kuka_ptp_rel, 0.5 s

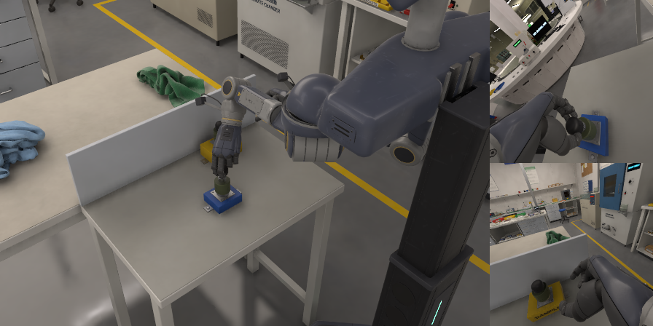R joints 29 17 -45 87 0 -43 74, 605 -105 173, 42 58 -70, 81 -59 0, 29, tips 15 16 124, 15 77 125, 7 44 74, -10 40 66, -22 39 59. L joints -41 56 58 43 -73 -107 129, 499 123 128, 0 0 -100, 59 -81 0, 25, tips 15 -26 124, 24 -66 125, 6 -66 125, -10 -43 56, -22 -42 51. Torso joints 736. Base. Camera -431 804 1119, 59 -49 -64, -64 -77 0

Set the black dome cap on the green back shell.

R: PTP_REL {A1 -0.03, A2 0.07, A3 0.01, A4 0.08, A5 0.03, A6 -0.15, A7 0.03}
R: GRIP(29.1)
L: PTP_REL {A1 -0.25, A2 -0.37, A3 2.09, A4 -0.08, A5 -1.27, A6 1.55, A7 0.01}
L: GRIP(10.6)
SET_torso({t1 -0.8})
